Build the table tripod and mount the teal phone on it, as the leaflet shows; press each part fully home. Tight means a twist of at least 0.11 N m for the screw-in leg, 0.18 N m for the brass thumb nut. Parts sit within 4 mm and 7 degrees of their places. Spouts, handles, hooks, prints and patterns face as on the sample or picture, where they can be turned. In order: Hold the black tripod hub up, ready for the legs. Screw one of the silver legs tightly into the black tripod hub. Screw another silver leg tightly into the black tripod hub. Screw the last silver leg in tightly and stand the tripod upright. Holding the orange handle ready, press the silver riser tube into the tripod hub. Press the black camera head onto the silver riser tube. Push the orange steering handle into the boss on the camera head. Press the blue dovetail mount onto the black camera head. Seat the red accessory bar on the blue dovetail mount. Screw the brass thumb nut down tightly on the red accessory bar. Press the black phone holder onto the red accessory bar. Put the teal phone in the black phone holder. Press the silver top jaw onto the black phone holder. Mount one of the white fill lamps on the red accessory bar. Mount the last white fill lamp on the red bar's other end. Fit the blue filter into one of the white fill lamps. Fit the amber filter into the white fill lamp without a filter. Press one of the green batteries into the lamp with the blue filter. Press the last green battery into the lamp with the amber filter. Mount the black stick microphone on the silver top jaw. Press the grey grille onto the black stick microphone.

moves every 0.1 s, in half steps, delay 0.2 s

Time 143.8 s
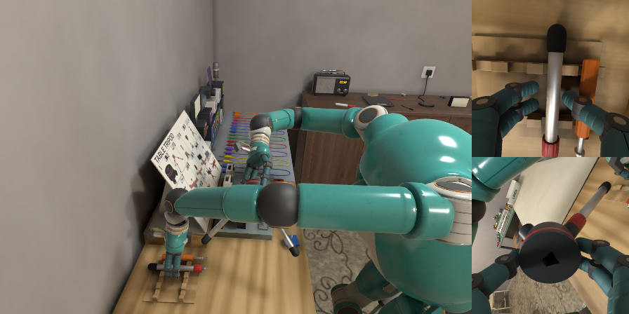C528 R517621437491545411453577543056t500462645i512535646m488534646e562612551 L459678419487599501503500600027t500523645i512479647m488479646e525592380

L501500504
L500500506498500499500
hold
hold
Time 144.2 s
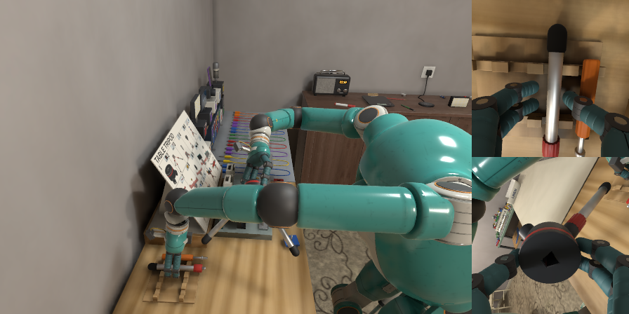C528 R517620437491545411453577543056t500462645i512535646m488534646e561611551 L459678419487599501503500600027t500523645i512479647m488479646e525593380

hold
Lt500496500i500505500m500504500
Lt500495500
R500498500499500502500 Li500505500m500505500
Lt500495500i500505500m500505500
